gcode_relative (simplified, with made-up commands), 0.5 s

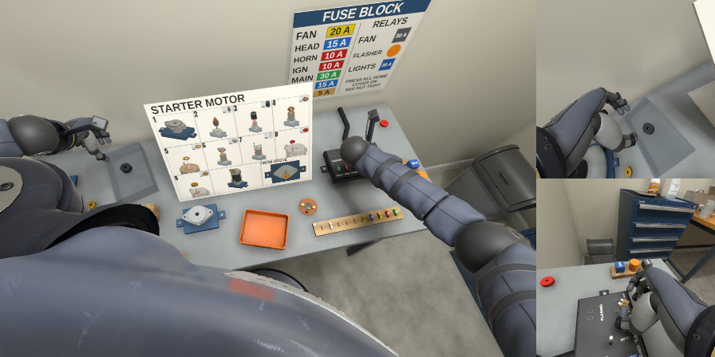R 604 -149 48, 48 -1 -88, 3 -100 3, 16, tips 17 25 106, 17 69 108, 6 43 74, -10 40 66, -22 39 60. L 278 573 160, 0 0 -100, -75 -66 0, 44, tips 15 -17 124, 23 -77 125, 6 -76 125, -10 -40 66, -21 -39 60. Base. Head 23 63. Camera 108 25 708, 42 18 -89, 39 -92 0

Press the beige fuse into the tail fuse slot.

T1 G91 G1 X1.1 Y-0.6 Z-2.9 A1.3 B-3.0 C-12.8 S16.7
T2 G91 G1 X0.0 Y0.0 Z0.0 A0.0 B0.0 C0.0 S44.3
